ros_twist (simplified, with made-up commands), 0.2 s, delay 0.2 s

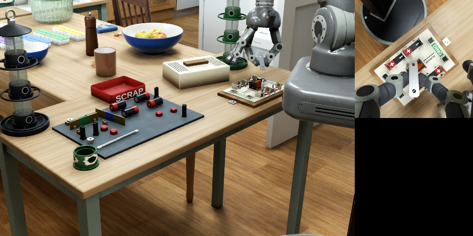R 321 -322 875, -7 27 -96, 91 42 5, 9, tips 0 -18 175, 30 94 176, 0 14 177, -30 105 172. Base. Camera -20 1280 1403, 34 -84 -42, -93 -37 1

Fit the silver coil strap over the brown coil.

twist: {linear: {x: -0.102, y: -0.059, z: -0.024}, angular: {x: -0.70, y: -0.06, z: -1.13}}
gripper: {position: 0.000}
thumb: {thumb_x: 0.000, thumb_y: 0.000, thumb_z: 0.000}
index: {index_x: 0.000, index_y: 0.000, index_z: 0.000}
middle: {middle_x: 0.000, middle_y: 0.000, middle_z: 0.000}
ring: {ring_x: 0.000, ring_y: 0.000, ring_z: 0.000}
cmd_vel: {linear: {x: 0.000, y: 0.000}, angular: {z: 0.00}}
